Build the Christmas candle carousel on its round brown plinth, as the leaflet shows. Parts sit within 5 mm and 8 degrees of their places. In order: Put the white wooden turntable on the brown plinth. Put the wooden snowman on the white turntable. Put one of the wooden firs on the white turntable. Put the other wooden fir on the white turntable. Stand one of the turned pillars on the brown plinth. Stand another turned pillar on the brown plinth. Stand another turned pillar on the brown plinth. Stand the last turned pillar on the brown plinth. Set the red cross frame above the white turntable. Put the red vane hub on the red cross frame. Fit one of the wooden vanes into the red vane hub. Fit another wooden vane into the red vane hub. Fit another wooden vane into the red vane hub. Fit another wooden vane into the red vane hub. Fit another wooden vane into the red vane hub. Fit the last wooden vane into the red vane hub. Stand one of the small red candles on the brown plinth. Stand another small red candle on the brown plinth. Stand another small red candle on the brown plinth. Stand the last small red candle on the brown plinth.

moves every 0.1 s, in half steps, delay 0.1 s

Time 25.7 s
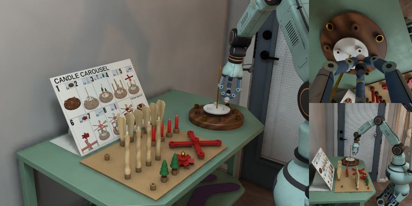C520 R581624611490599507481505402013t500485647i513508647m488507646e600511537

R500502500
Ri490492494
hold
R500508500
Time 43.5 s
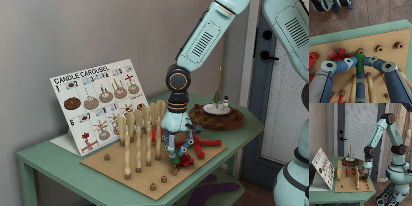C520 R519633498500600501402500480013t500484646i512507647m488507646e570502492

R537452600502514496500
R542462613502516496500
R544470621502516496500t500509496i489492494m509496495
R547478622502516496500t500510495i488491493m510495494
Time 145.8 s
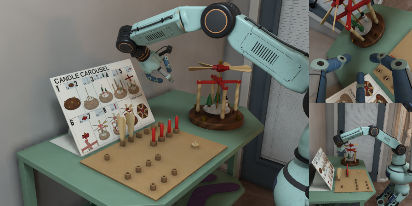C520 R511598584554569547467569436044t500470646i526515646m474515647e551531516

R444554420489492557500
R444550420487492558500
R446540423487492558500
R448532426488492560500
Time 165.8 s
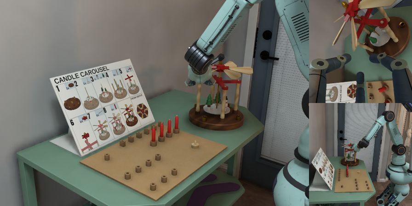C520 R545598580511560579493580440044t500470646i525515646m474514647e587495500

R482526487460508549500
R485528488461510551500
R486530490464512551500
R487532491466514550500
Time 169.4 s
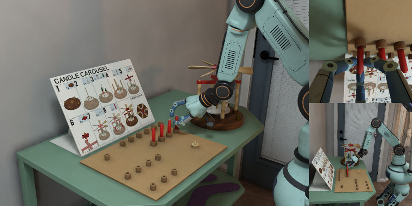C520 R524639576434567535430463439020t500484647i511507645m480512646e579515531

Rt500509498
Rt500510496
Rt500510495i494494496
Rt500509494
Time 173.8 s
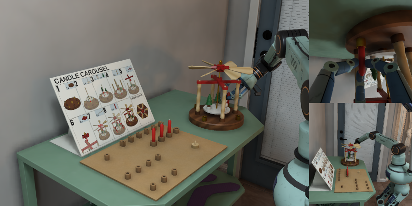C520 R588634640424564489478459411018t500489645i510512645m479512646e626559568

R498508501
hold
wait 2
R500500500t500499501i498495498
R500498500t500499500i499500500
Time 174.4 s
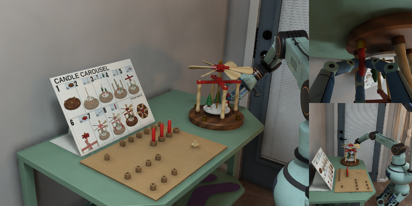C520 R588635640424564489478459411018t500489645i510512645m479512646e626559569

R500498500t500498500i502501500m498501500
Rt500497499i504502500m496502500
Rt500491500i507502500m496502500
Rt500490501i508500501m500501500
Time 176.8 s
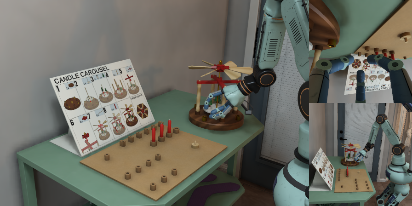C520 R552629572431570521441464428032t500476646i521512646m479512646e598504528

R376496458497514495500
R384500467497512495500
R395508477500510496500
R425518491501506497500
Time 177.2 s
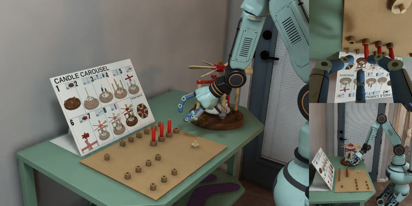C520 R529629565436573525434465433032t500476646i521512646m479512646e588503521

R458522501
R482514505
R495504503
hold
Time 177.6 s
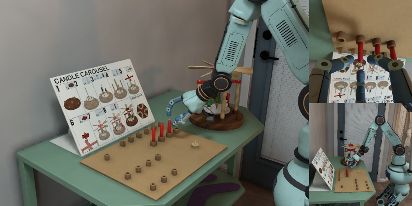C520 R521633564437573527432466435032t500476646i521512646m479512646e581507521

hold
R492514505
R483526511500502500500
R479530511
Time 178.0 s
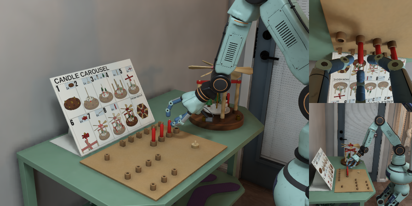C520 R519635565437573527433466435032t500476646i521512646m479512646e580508522

R479524508
R489514505
R497506502
hold
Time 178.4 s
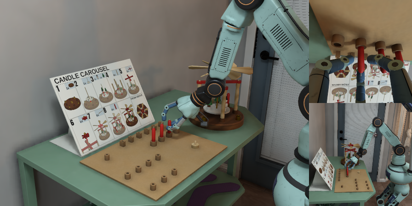C520 R516639567437573527432466435032t500476646i521512646m479512646e576513525

hold
Rt500506501i496497501
Ri493495498
Rt500507501i492495498
Rt500506500i491495497
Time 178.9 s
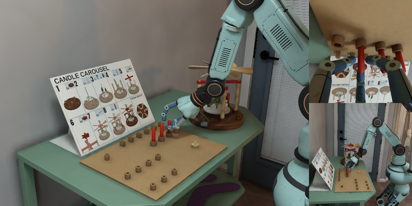C520 R516639567437573527432466435025t500481647i516509646m479512646e576513525

Rt500504499i492496497
Rt500505499i492495497
Rt500506497i492494495
Rt500508497
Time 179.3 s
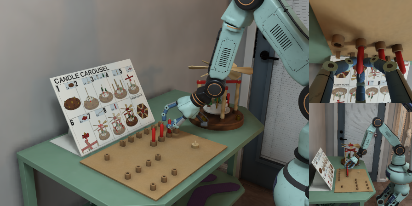C520 R516639567437573527432466435020t500484648i511507645m479512646e576513525

Rt500510495
Rt500511495i493494496
Rt500511494
hold
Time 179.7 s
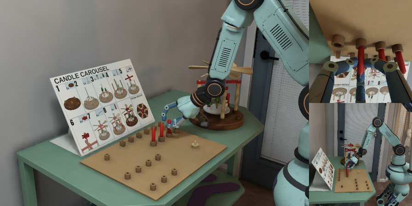C520 R516639567437573527432466435018t500487646i511509645m479512646e576513525

R500496500
R500480500
R504464500
R533458503500502500500
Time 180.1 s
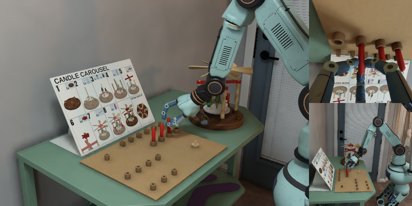C520 R516636567437573527432466435018t500488645i510511645m479512646e577511524

R566464510500504500500
R598478516498504501500
R617492520498506501500
R626498522500508500500
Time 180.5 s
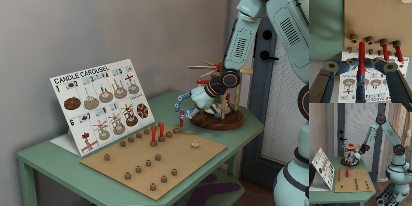C520 R536630570438573529430465438018t500488645i510511645m479512646e589504522

R621498522500508500500
R622496527500506500500
R623492533500506500500
R618490543500508500500
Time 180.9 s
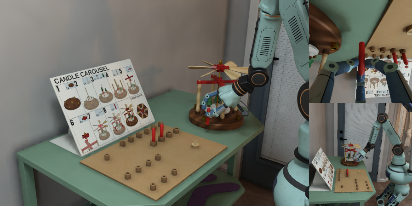C520 R559629575439572532427465441018t500488645i510511645m479512646e598502525

R613490554500508500500
R606492565502506499500
R600492571501506497500
R584492572500508500500
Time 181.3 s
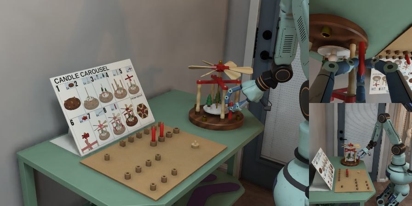C520 R583627588440572535425465444018t500488645i510511645m479512646e611503530

R569496570500508500500
R529502553
R494508535
R484506515
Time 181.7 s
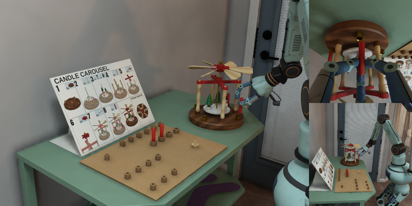C520 R594626601442572537423465447018t500488645i510511645m479512646e618506535

R490502504
hold
hold
R503512501502502496500
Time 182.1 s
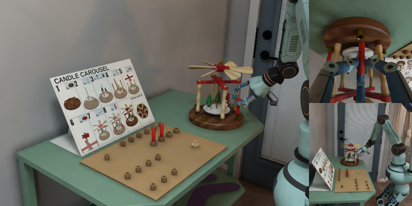C520 R592627602442572537423465447018t500488645i510511645m479512646e617507536

R506522501503502493500
R503526501501500494500
R502524499
R500522500
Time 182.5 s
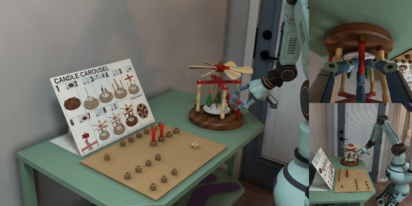C520 R593631602445574539421468447018t500488645i510511645m479512646e617508538

R500516500
R500514500
R500514500
R500510500
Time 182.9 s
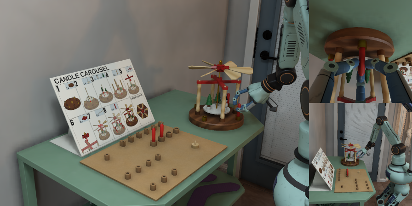C520 R593635602445574539421468447018t500489645i509512645m479512646e617511541

hold
hold
R498500501t500499501i497495498
R498498501t500500499i499500500
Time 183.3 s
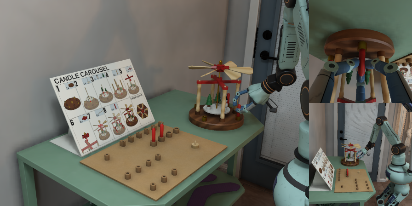C520 R593635602445574539421468447017t500489645i509512645m479512646e617511541

Rt500498500i502501500m498501500
R500498500t500497499i504502500m496502500
Rt500491500i508502500
Rt500490501i509500501m499500500
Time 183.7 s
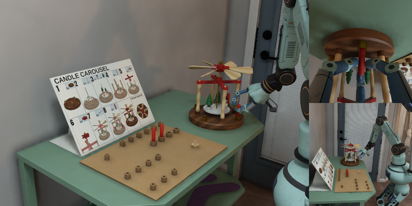C520 R593635602445574539421468447023t500485645i511514645m477513646e617511541

R502498499i507499501m503498500
R507484493i505498501
R514470484t500499501
R507462467494502499500
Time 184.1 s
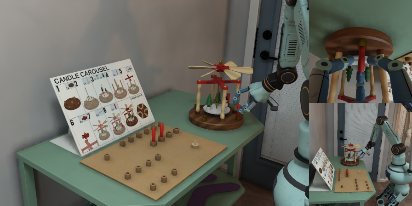C520 R594632601445574539421468447031t500477646i519512646m479512646e617510540

R491460449491504496500i501500501
R455478429483508492500
R421500417475514487500
R404512417474518481500
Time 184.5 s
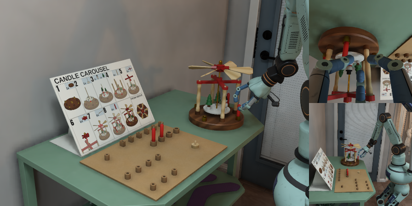C520 R586627586452581533416467457032t500476647i521512647m480512646e611500525

R399512420477522479500
R396510422482526479500
R394508427489528479500
R389508433497530481500
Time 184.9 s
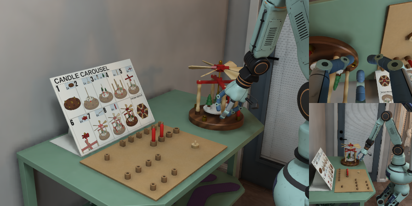C520 R565629569472591529405478478032t500476647i521512647m480512646e597496512

R386506440504532483500
R391506444510534489500
R392504450516534495500
R390502454522534500500
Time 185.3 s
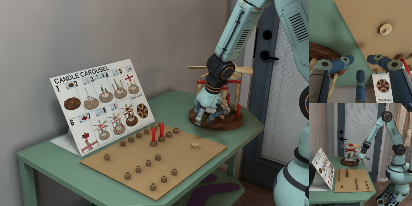C520 R544630559487591539401487499032t500476647i521512647m480512646e587497507

R387500449525534505500
R382500445528534511500
R385502446529532515500
R393502447526528519500
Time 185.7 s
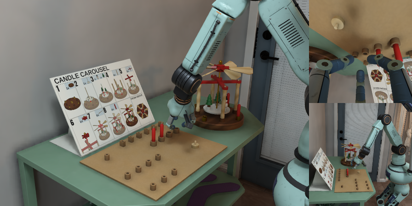C520 R517630546496580560405478523032t500476647i521512647m480512646e565507498

R401502452522522519500
R431510473514512515500
R461518499507504507500
R485516510502502503500
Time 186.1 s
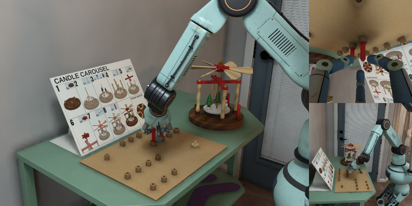C520 R501632540496572569411466530032t500476647i521512647m480512646e554516493

R495508508
hold
hold
R503510512
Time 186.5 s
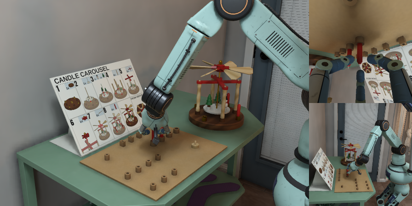C520 R501633541496572570411465531032t500476647i521512647m480512646e553517494

R503522527
R501526531
R500522526498498501500
R501514513
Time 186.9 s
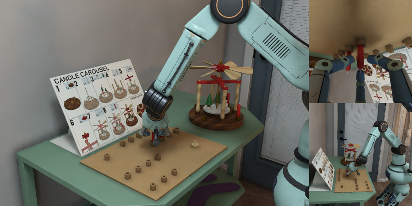C520 R501637546496572569411465530032t500476647i521512647m480512646e551519496

R500504504500500500500
R500500500
hold
Rt500507501i496497501
Ri492495498
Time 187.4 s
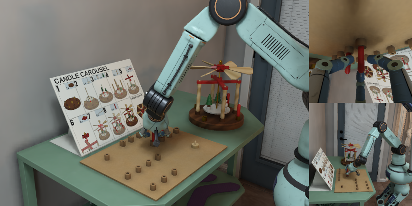C520 R501638547495572569411465530032t500476647i521512647m480512646e551520498

Rt500509500i491495497
Rt500505499i490495496
Ri492495497
Rt500504498i492494496
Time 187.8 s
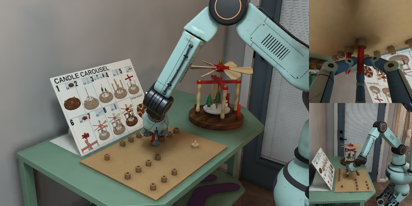C520 R501638547495572569411465530021t500485648i513508645m480512646e551520498

Rt500506497
Rt500508496
Rt500510496i493494496
Rt500510496
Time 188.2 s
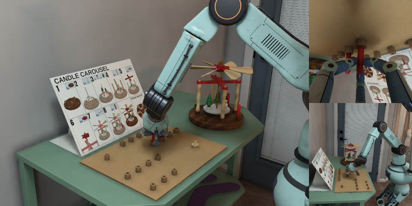C520 R501638547495572569411465530019t500485647i511508645m480512646e551520498

Rt500510496
hold
hold
R500482500
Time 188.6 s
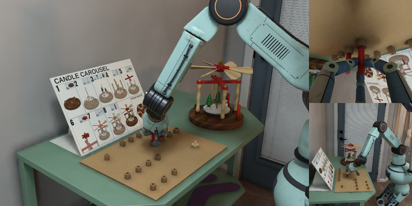C520 R501638547495572569411465530018t500488646i511510645m480512646e551520498

R504464502
R530458507
R560464516500502500500
R587478532500506500500
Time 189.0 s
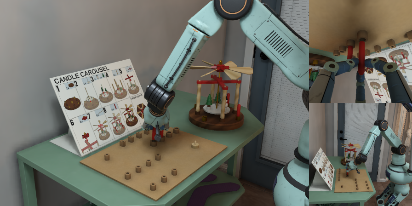C520 R505631548495572569411465530018t500488646i510511645m480512646e558513498

R601492550502506499500
R598496568502506499500
R589496583500508500500
R580494591500508500500
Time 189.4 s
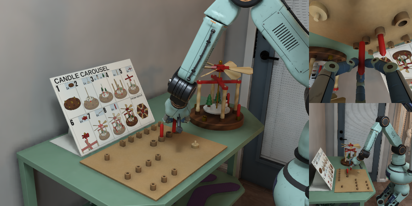C520 R526629561498572570413465534018t500488646i510511645m480512646e567508505

R573492596502506499500
R576490594502506499500
R580490589502506499500
R577490579502506499500
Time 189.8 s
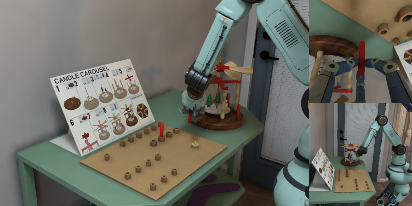C520 R543627582502572570414465538018t500488646i510511645m480512646e576506514

R569492567
R544500555500504500500
R518506539
R504506521
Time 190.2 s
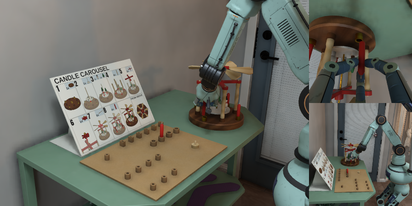C520 R555626594503572570415465540018t500488646i510511645m480512646e580506519

R502502506502500499500
R500500500
hold
R500502500
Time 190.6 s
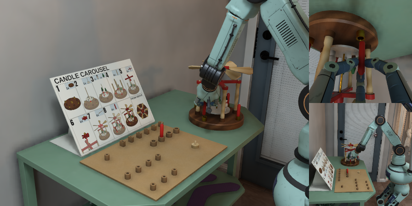C520 R555627597504571570415465540018t500488646i510511645m480512646e580507520

R501510502500500496500
R503520501497500492500
R501524502
R500522500
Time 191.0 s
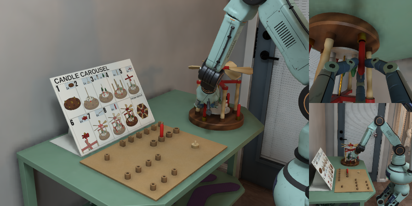C520 R556630597507572569414468541018t500488646i510511645m480512646e579509522

R500518500
R500516500
R500514500
R500512500
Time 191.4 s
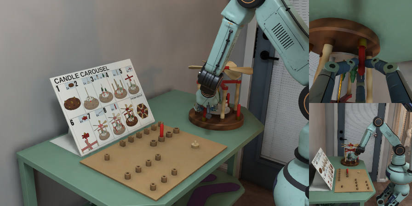C520 R556634597507572569414468541018t500488646i510511645m480512646e576511524

R500508500
hold
hold
R498500501t500499500i497495498
R498498501t500499500i500499500
